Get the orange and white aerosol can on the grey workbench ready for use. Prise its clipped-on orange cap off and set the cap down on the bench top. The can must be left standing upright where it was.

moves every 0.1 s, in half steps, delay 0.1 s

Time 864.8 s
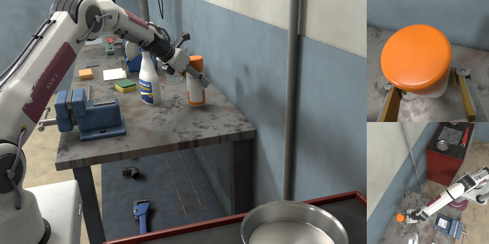C524 R505605576553572545565500424064

R498502501
R498506501
R500510500
R500510500
R499510498
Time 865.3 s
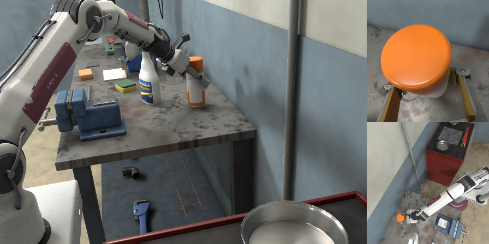C524 R505606576553571545565500424064

R499510498
R499508498
R500508500
R500508500
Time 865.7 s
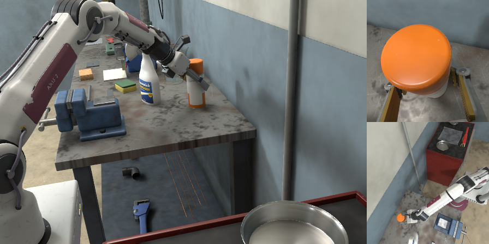C524 R505607576553571545565500424064

R500498500
hold
hold
hold
hold
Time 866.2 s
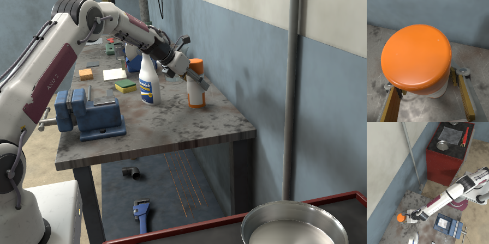C524 R505607576553572545565500424064

hold
R500500500500500500522
hold
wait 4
R500498500
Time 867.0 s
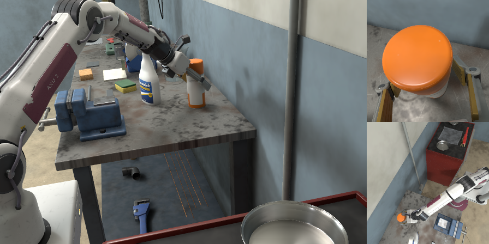C524 R505607576553572545565500424086

R499484498
R497470499
R497456499500498500500
R498456501
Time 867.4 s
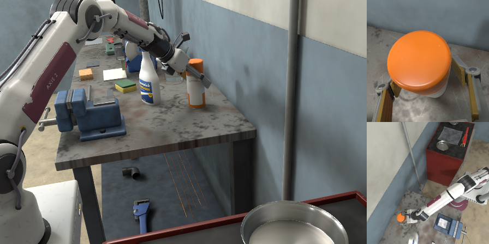C524 R505603576553572545565500424086

R500458500
R497468499
hold
R498492501
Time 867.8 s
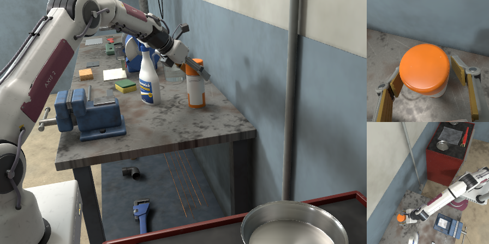C524 R505597576553572545565500424086

hold
hold
hold
R500500500500500500473
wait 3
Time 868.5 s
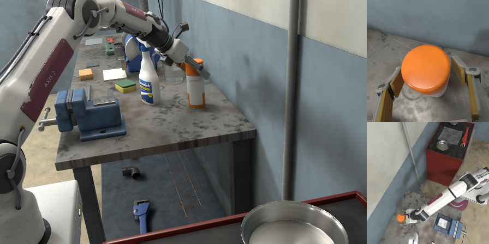C524 R504597576553572545565500424073

hold
hold
hold
R502500499500500500494
hold
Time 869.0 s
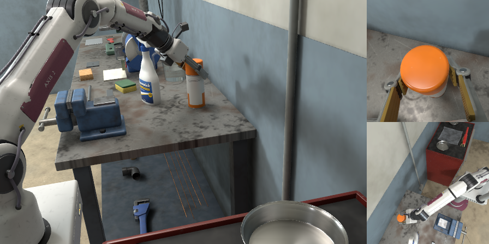C524 R504597576553572546565500424064

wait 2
R505498496504506505500
R511496491509512507500
R519496483516522513500
R521496478521526515500
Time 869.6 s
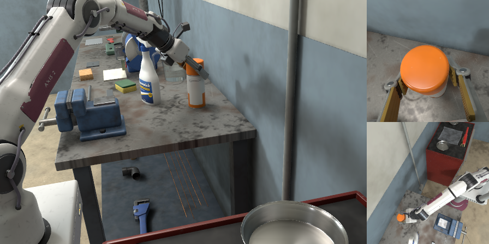C524 R506596575553572546562504421064

R522496474524530516500
R520498470526530515500
R517500469525532513500
R514500466527532513500
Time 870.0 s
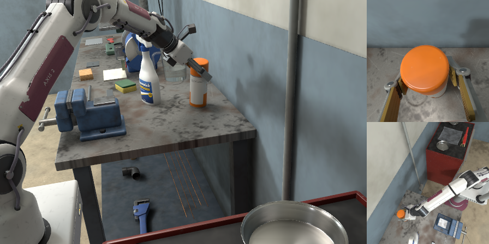C524 R510596570554570547546522414064

R511502465526532511500
R511504463526532511500
R507504465525530509500
R503506466525530507500
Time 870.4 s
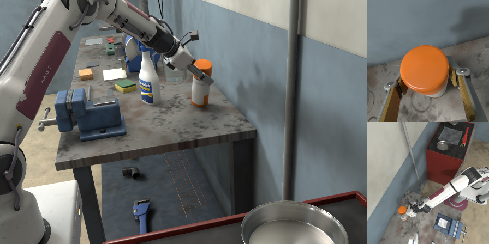C524 R512596564559565548527540412064

R498506468524528505500
R496508469524526505500
R494508470524526505500
R492510471523526503500
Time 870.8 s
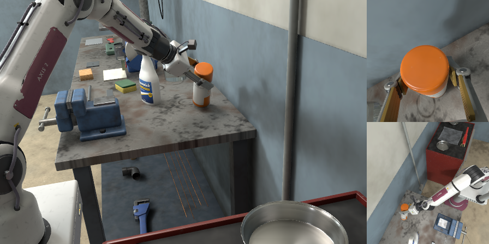C524 R512597559565560547511553416064

R488510470525528503500
R485512469526528500500
R483514470528530499500
R483512475525526498500
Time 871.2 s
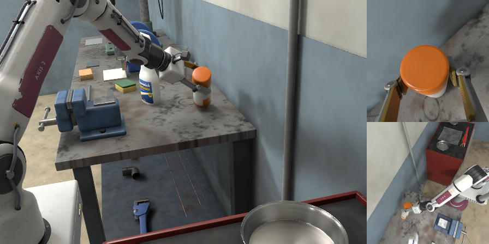C524 R510599554571554545499564424064

R485510480520522500500
R491506489513514499500
R496502495
hold
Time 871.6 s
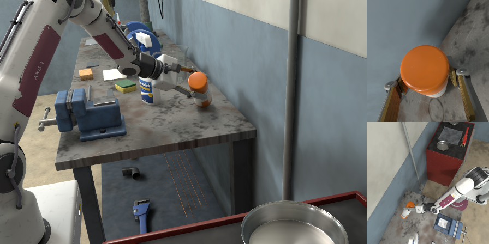C524 R507601550577548541489574434064

hold
R499502498498500501500
R499506498494500502500
R498508496491500504500
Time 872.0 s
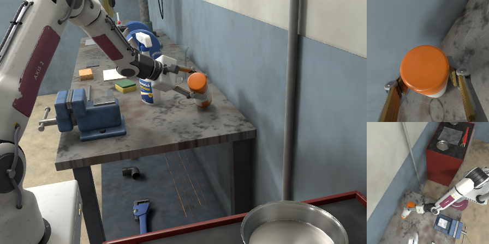C524 R507601550578548541489574433064

R498512496488498503500
R498514494488498503500
hold
hold
